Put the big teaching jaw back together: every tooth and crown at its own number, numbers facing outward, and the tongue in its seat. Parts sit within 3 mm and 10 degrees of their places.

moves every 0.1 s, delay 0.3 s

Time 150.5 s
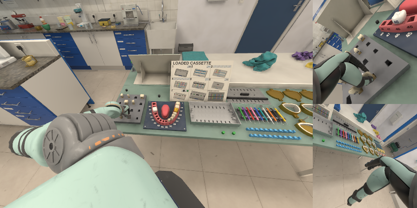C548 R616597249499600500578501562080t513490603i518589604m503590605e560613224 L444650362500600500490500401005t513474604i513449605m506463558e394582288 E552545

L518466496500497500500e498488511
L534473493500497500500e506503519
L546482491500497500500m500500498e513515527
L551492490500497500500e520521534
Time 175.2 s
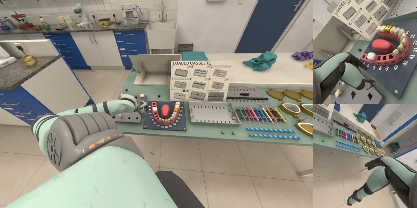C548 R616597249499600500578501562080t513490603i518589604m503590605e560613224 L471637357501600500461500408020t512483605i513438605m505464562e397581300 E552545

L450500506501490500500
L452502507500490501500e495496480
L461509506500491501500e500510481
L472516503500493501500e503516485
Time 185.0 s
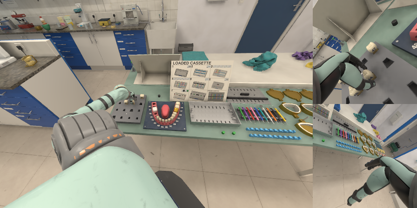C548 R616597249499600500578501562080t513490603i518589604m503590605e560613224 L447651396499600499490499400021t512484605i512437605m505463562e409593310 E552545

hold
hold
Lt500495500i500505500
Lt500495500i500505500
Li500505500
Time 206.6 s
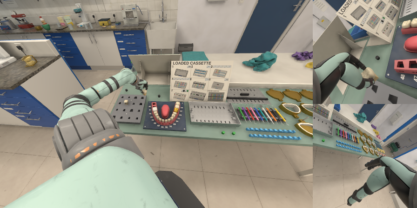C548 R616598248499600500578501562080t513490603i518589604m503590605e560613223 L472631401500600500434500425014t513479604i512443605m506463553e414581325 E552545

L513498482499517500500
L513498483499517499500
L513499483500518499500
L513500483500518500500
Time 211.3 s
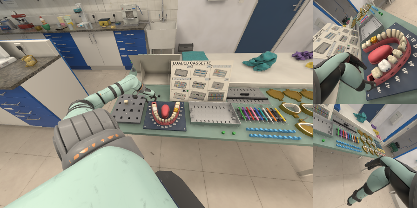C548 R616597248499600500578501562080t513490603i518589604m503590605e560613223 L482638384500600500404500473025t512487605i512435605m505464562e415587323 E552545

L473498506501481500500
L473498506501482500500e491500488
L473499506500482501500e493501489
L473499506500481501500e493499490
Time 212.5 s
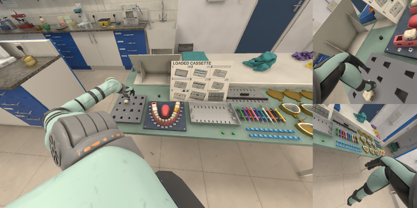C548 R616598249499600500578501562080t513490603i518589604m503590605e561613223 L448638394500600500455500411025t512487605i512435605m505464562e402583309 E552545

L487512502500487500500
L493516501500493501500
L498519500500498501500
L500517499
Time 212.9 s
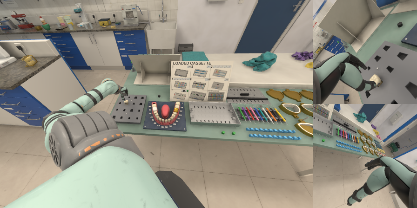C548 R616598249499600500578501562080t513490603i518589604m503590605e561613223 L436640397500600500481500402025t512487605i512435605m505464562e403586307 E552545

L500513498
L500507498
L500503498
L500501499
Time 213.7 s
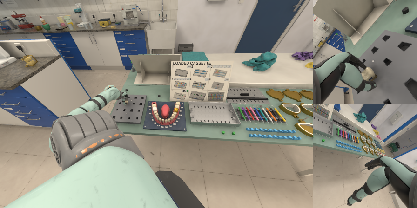C548 R616598249499600500578501562080t513490603i518589604m503590605e561613223 L434652397500600499490499400025t512487605i512435605m505464562e406592307 E552545

L501497500t500497500i500503500
Lt500495500i500505500
Lt500495500
Lt500495500i500505500
Lt500496500i500505500
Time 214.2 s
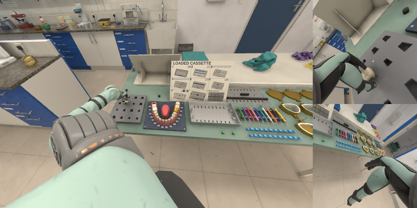C548 R616598249499600500578501562080t513490603i518589604m503590605e561613223 L434652398500600500490500400025t513487605i512435605m505464562e406592307 E552545

Lt500496500i500505500
Lt500496500i500505500
Lt500498499i500503499
Lt500493498i501507498m500500499
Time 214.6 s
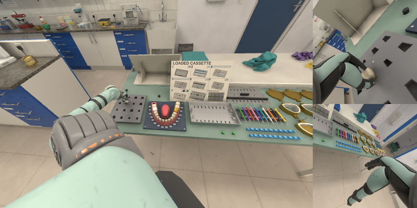C548 R616598249499600500578501562080t513490603i518589604m503590605e561613223 L434652398500600500490500400016t513481605i513441605m505464562e407592307 E552545

Lt501487497i502512497m500500497
L500497498t501486497i502513497
L500493498m500500497
L500487499t501486496i502513496m500500497
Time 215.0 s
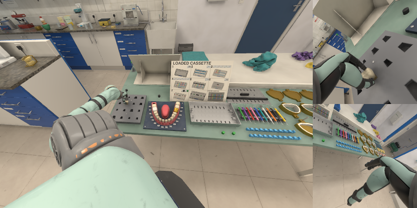C548 R616598249499600500578501562080t513490603i518589604m503590605e561613223 L434652398500600500490500400014t513480604i512443605m505464562e407592307 E552545

L499481499
L499476498500501500500m500500497
L501475499500506499500
L503477499500511500500
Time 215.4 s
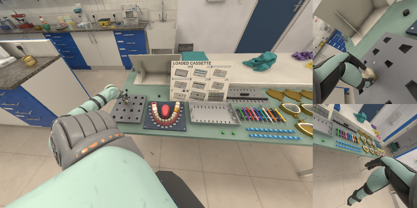C548 R616598249499600500578501562080t513490603i518589604m503590605e561613223 L434649398500600500490500400013t513479604i513444605m505463558e406591307 E552545

L507476498500515500500m500500498
L513476497500517500500
L519480496500518500500
L523485495500518499500t502487497m500499499
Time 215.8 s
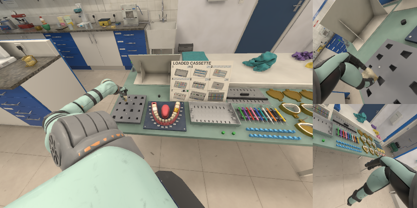C548 R616598249499600500578501562080t513490603i518589604m503590605e561613223 L434639398500600500481500402012t513478604i513444605m505463555e402584307 E552545

L525491495500517499500
L527496495500517500500
L528497495500518500500
L527497495500518500500
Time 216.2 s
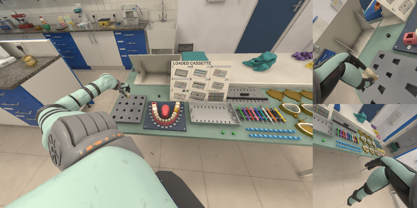C548 R616598249499600500578501562080t513490603i518589604m503590605e561613223 L441632397500600500459500409012t513478604i513444605m505463554e401578310 E552545

L527498495500518499500e511507512
L528498495500518499500e512509511
L527498495500517500500
L527498495500517500500
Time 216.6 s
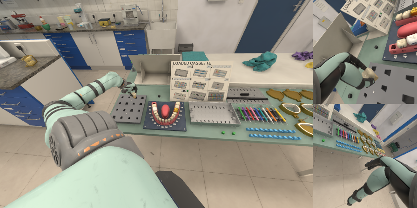C548 R616598249499600500578501562080t513490603i518589604m503590605e561613223 L454631395500600501433500426013t513479604i513444605m505462553e404578314 E552545

L528498495500518499500
L527498495500518500500
L527498495500517500500
L527498495500517499500
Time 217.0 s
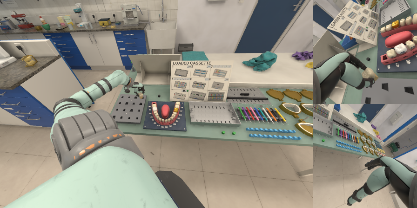C548 R616597249499600500578501562080t513490603i518589604m503590605e560613223 L467631393500600501416500446013t513479604i513444605m505462553e409581320 E552545

L526501495500518500500
L525504495500517500500
L518506496500513500500
L509506497500509500500
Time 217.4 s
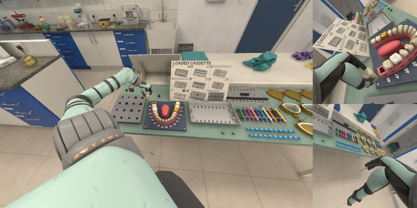C548 R616597248499600500578501562080t513490603i518589604m503590605e560613223 L479631391500600500404501471013t513479604i513444605m505462553e416583326 E552545

L503503498
hold
L500498498500500500500
hold
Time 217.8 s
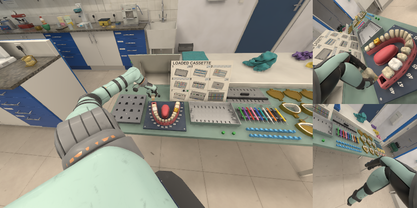C548 R616598248499600500578501562080t513490603i518589604m503590605e560613223 L487634390500600500400500492013t513479604i513444605m505462553e423586331 E552545

L500500499
L500507500500499500500
L500514500
L500518499500499500500
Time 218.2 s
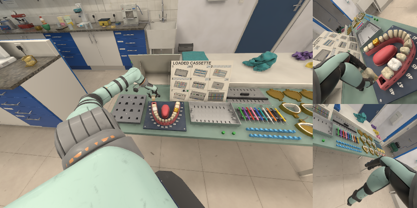C548 R616597248499600500578501562080t513490603i518589604m503590605e560613223 L487634390500600500400500493013t513479604i513444605m505462553e424586331 E552545

L500519498
L500516498
L499513499
L499509499
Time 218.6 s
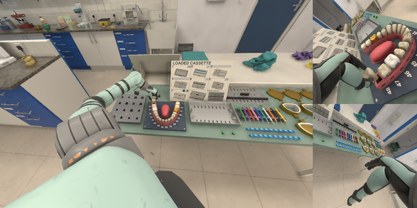C548 R616597248499600500578501562080t513490603i518589604m503590605e560613223 L487642390500600499400500492013t513479604i513444605m505462553e426589330 E552545

L500507498
L500504498
L500502499
hold
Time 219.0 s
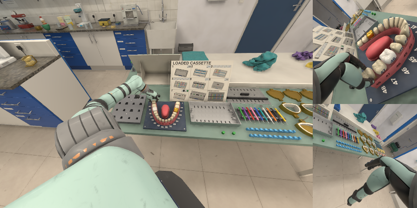C548 R616597248499600500578501562080t513490603i518589604m503590605e560613223 L487648390500600499400500492013t513479604i513444605m505462553e428593329 E552545

hold
hold
Lt501493499i501507499
Lt500501500i500501500
Li500499500
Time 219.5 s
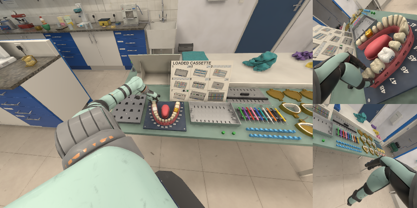C548 R616597248499600500578501562080t513490603i518589604m503590605e560613223 L487650390500600500400500492013t513479604i513444605m505462553e429594329 E552545

Lt500501500i500498500
Lt500501500i500498500
Lt500503500i500497500
Lt500505500i500495500m500501503
Lm500500505
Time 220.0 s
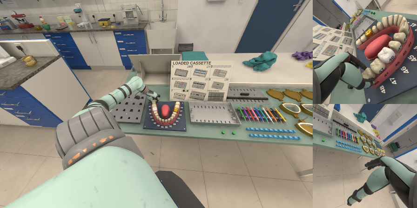C548 R616597248499600500578501562080t513490603i518589604m503590605e560613223 L487650390500600500400500492016t513481605i513442605m505462553e429594329 E552545

L500498498m500500505
Lm500500505
Lm500500504
Lm500501503
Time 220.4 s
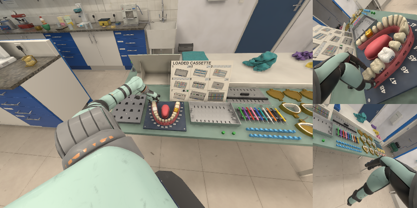C548 R616597248499600500578501562080t513490603i518589604m503590605e560613223 L487650390500600500400500492023t513485605i513437606m505463557e429594329 E552545

L500495499t499500500m500500502
L500489499
L500482499
L500476499
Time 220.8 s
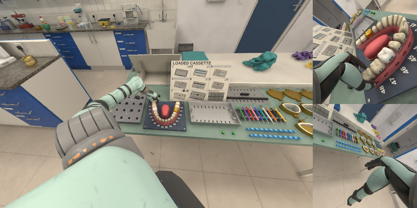C548 R616597248499600500578501562080t513490603i518589604m503590605e560613223 L487650390500600500400500492023t513486605i513436606m505463561e428594329 E552545

L495474496500497500500t500505500i499494500
L488475492500492500500t500509500i499490500
L482474489500487500500
L479472487500484500500
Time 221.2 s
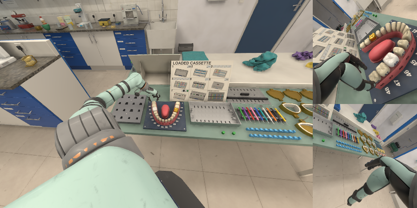C548 R616597248499600500578501562080t513490603i518589604m503590605e560613223 L487642390500600500400500491024t512486605i513436606m505463562e426590330 E552545

L477470486500483500500e470481481
L478469486500483499500
L481473487500485500500
L485480490500489500500
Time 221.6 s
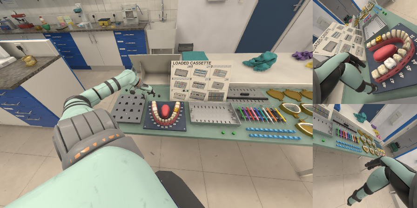C548 R616597248499600500578501562080t513490603i518589604m503590605e560613223 L479630386500600500405500470037t512494605i512427606m505463562e414582325 E552545

L491488494500493500500
hold
hold
L500498499
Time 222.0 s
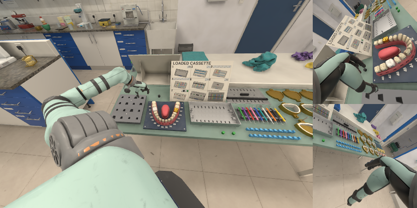C548 R616598249499600500578501562080t513490603i518589604m503590605e561614223 L472621382500600501412501453037t512495605i512427606m505463562e404575317 E552545

hold
hold
hold
L499498498
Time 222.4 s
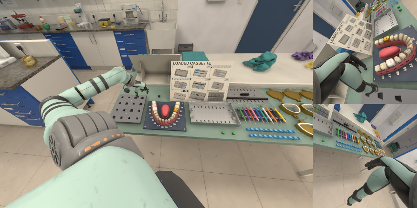C548 R616598249499600500578501562080t513490603i518589604m503590605e561614223 L471620381500600501413500450037t512495605i512427606m505463562e403574316 E552545

hold
hold
hold
hold
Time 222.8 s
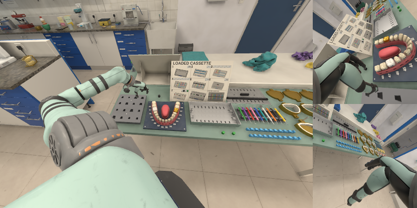C548 R616598249499600500578501562080t513490603i518589604m503590605e561614223 L471620381500600501413500450037t512495605i512427606m505463562e403574316 E552545

hold
hold
hold
hold
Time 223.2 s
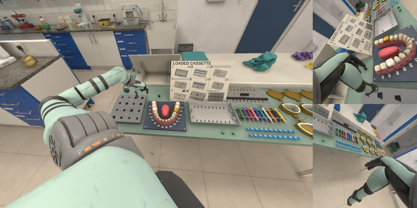C548 R616598249499600500578501562080t513490603i518589604m503590605e561614223 L471620381500600501413500451037t512495605i512427606m505463562e403574316 E552545

done
